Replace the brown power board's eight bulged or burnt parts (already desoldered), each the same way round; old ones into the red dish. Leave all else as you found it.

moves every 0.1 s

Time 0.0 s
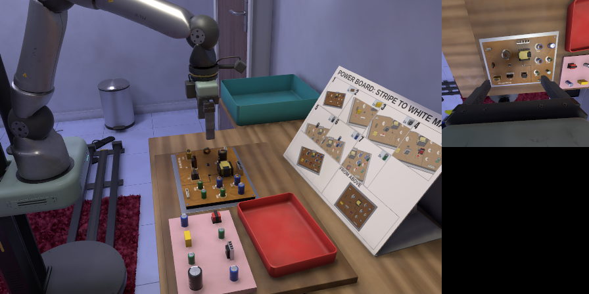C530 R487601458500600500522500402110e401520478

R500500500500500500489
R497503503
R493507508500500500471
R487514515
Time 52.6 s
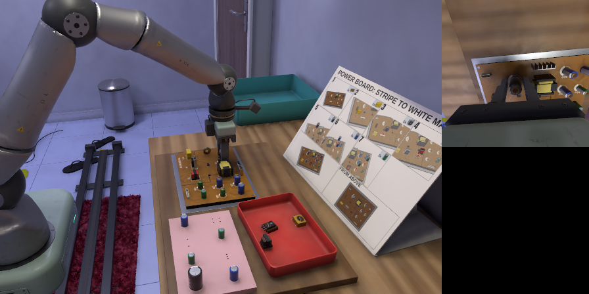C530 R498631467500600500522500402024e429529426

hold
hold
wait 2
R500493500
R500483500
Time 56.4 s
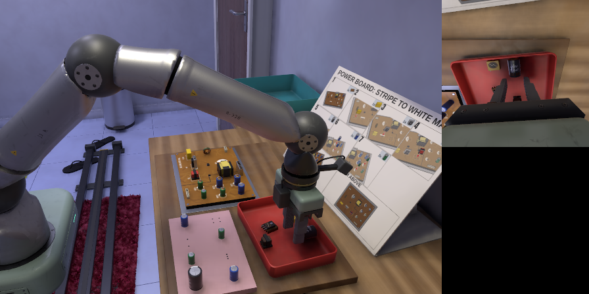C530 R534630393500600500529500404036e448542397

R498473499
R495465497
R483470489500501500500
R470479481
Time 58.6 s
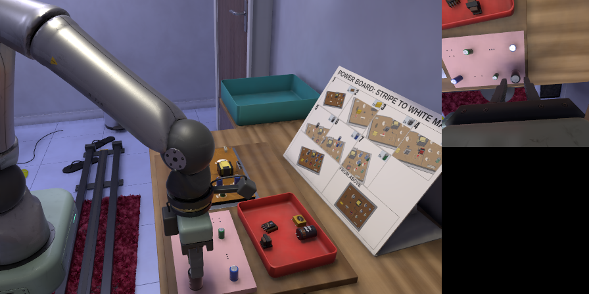C530 R486620364500600500522500402036e412518392

R500512500
R500517500
R500518500
R500517500
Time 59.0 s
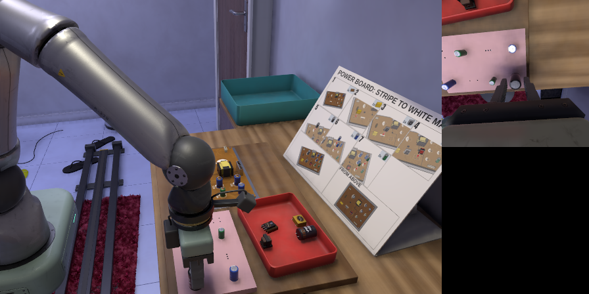C530 R486627364500600500522500402036e415519391

R500514500
R500509500
R500505500
R500502500
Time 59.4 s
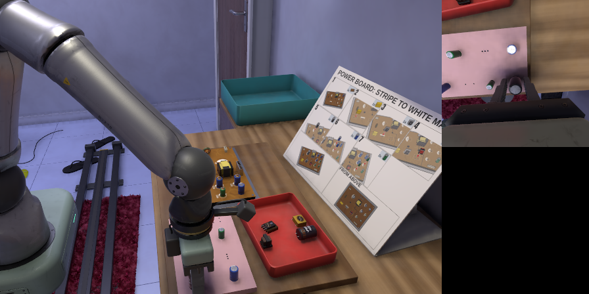C530 R486631364500600500522500402036e417520390

hold
R500500500500500499487
hold
hold
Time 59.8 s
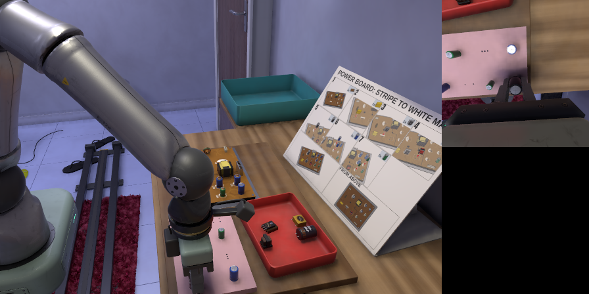C530 R486631364501600500522500402025e416520390

hold
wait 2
R500492500
R500483500
R500472502
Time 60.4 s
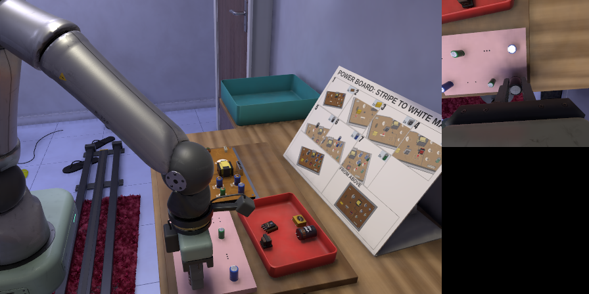C530 R486627364501600500522500402025e415519391

R501465506
R502469521
R505479536
R506490547
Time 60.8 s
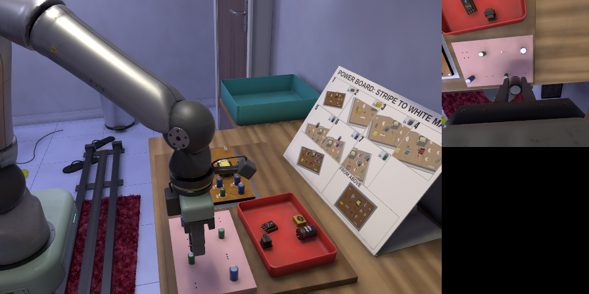C530 R487614373501600500522500402025e408516396

R506497551
R506500552
R506500553
R506500553
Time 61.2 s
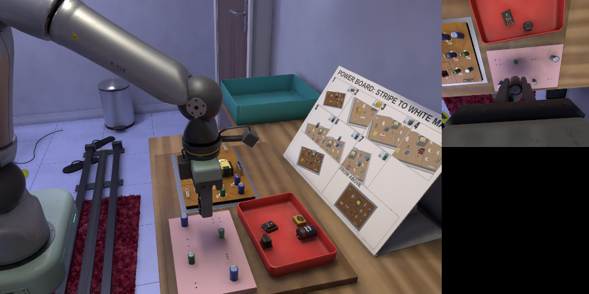C530 R490614396501600500522500402025e408516401

R506500553
R507500552
R507500552500500500500
R506500553
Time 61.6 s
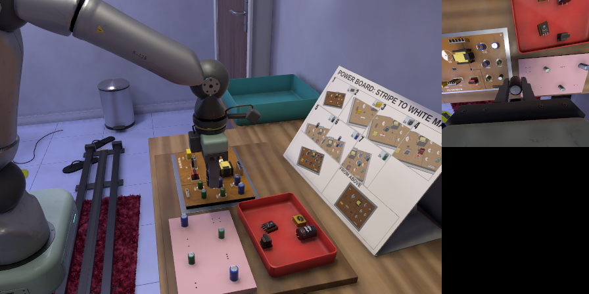C530 R493614420501600500522500402025e411517406

R506500553
R506500553
R506500553
R506500552e518510513
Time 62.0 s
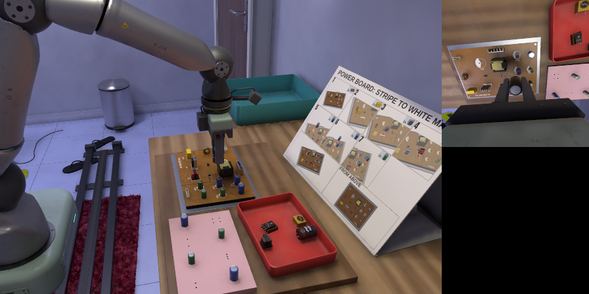C530 R495614441500600500522500402025e417520413

R506501551
R506505547500501500500
R504509542
R503513526
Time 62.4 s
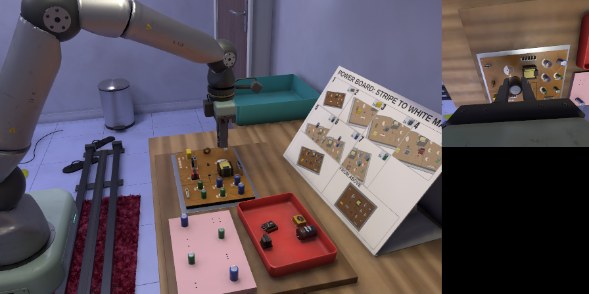C530 R497616465500600499521499402025e426525420

R502514510
R501509502
hold
R499500500
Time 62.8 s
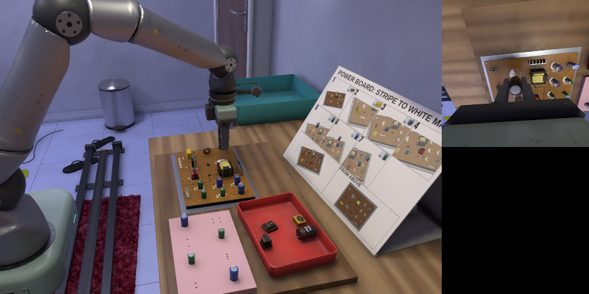C530 R498620468500600500521499402025e428527422

hold
hold
hold
R500504500
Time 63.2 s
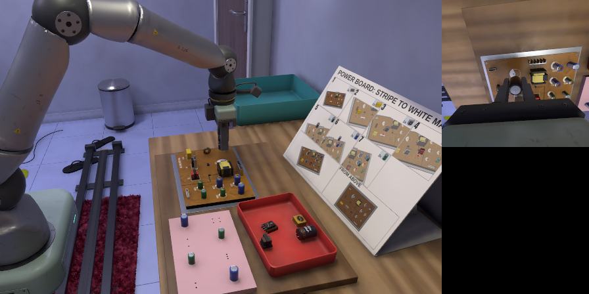C530 R498620468500600500521500402025e428526422

R500509499500499500500
R500513499
R499515500
R499514500
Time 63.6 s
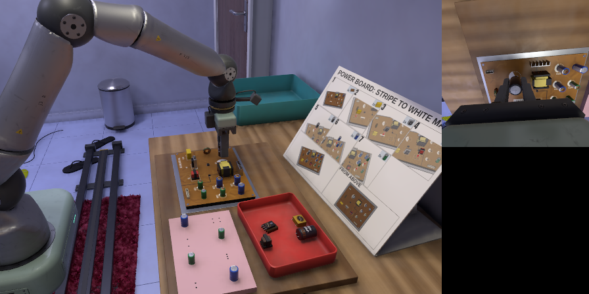C530 R498626467500600500522500402025e429528422

R500511500
R500507500
R500504500
hold
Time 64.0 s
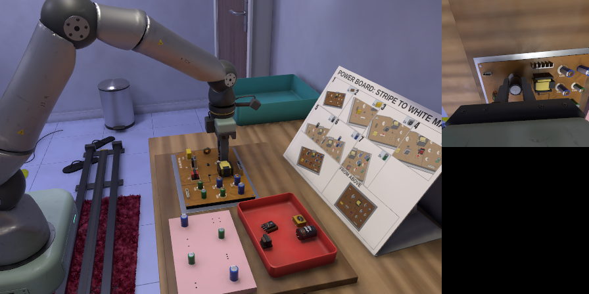C530 R498629467500600500522500402025e431528423

hold
R500500500
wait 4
R500501500
R499502500
R499503500
R500504500
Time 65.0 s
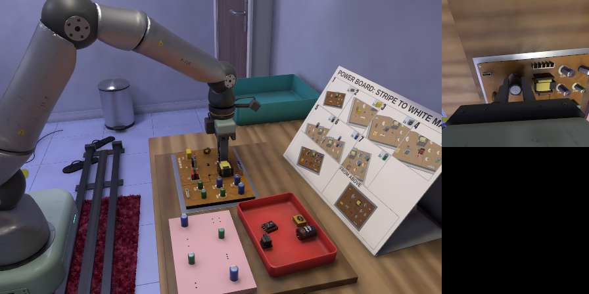C530 R497629467500600500522500402025e431529423

R500505500
R500504500
R500502500
R500501500
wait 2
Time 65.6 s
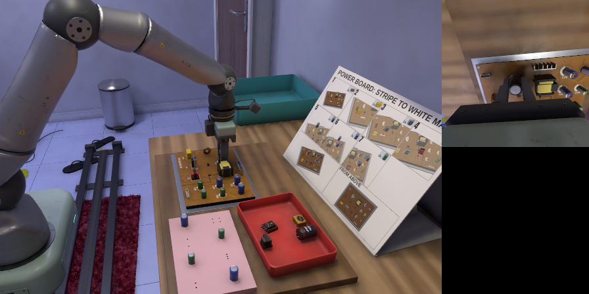C530 R497631467500600500522500402025e431529423

R500501500501499500511
hold
R500500500500500500500
R500500500
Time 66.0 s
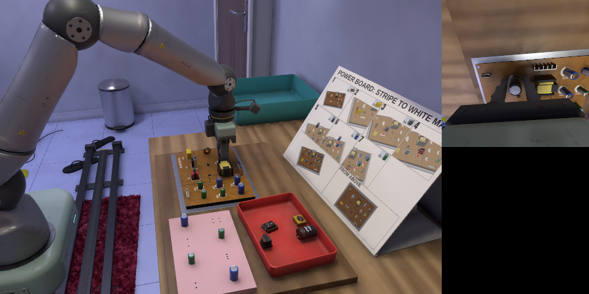C530 R497631467500600500523500403036e431529423

R500497500
R500492500
R500483499
R501473498
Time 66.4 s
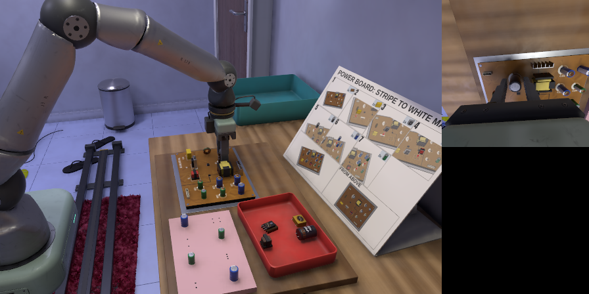C530 R497629467500600500523500403036e430528422

R503470491500500500497
R508475478
R512483466
R514493460
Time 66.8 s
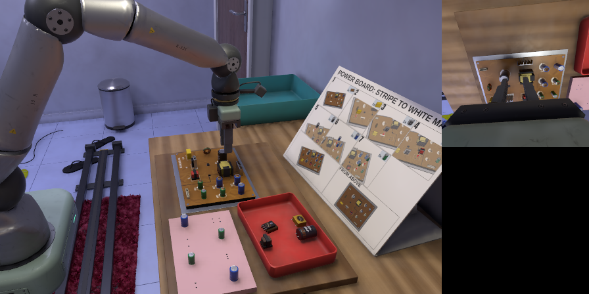C530 R501616458501600500523500403033e426525418

R514500460500501501495
R513504464
R510506473
R506508485
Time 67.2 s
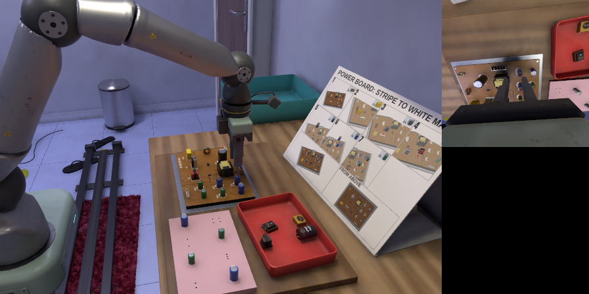C530 R506617444500600500522501402028e428525413

R502508493
hold
R500501500
hold
hold
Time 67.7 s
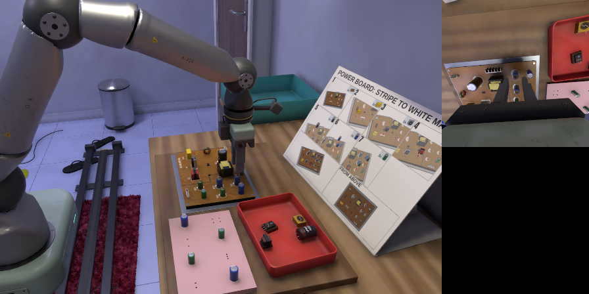C530 R507620441500600500522500402028e429526412

hold
R500506500
R500512500
R501516501
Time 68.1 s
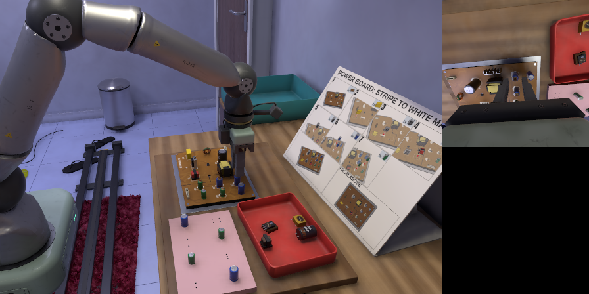C530 R507623441500600500522500402028e430526412

R501518501500500499500
R500517500
R500513500
R500509500
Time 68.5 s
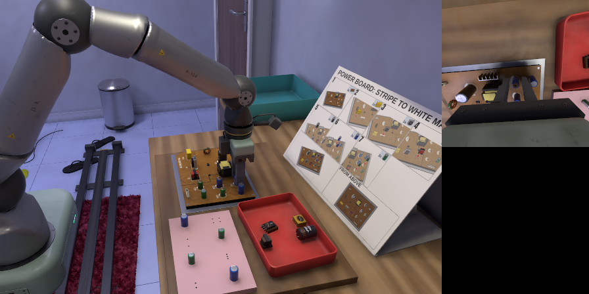C530 R507630441500600500522500402028e432528413

R500505500
R500502500
hold
R500500500500500500486
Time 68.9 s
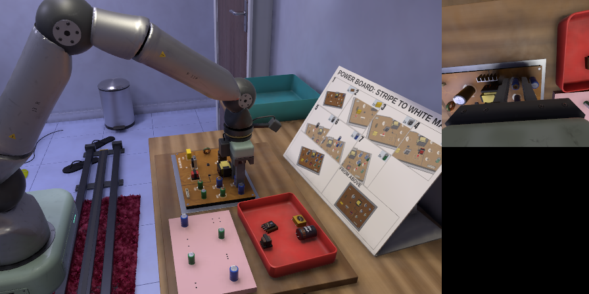C530 R507631441500600500522500402028e433528413

hold
hold
hold
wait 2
R500493500
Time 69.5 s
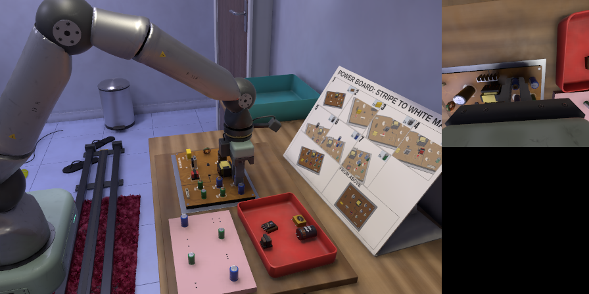C530 R507631441500600500522500402015e433528413

R500484500
R500473499
R503467496
R510470484500499500500
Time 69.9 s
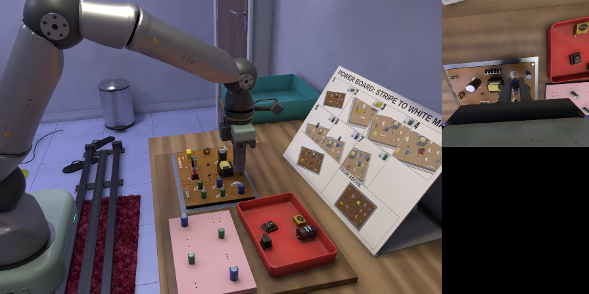C530 R508618440501600500522500402015e429526412

R518479471
R523490462500499501500
R526499458500498500500
R528503457500498500500
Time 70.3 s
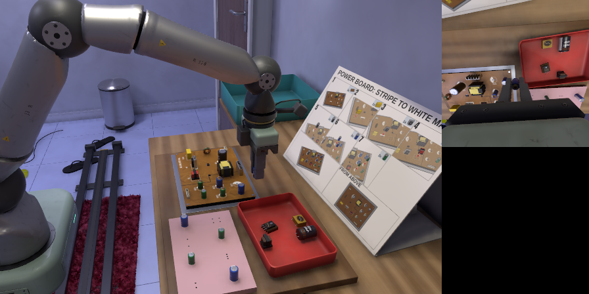C530 R519615422500600500524500403015e433528407

R527503456500498500500
R527503456500498500500e520515480
R527502457e520518480
R528503457500498499500
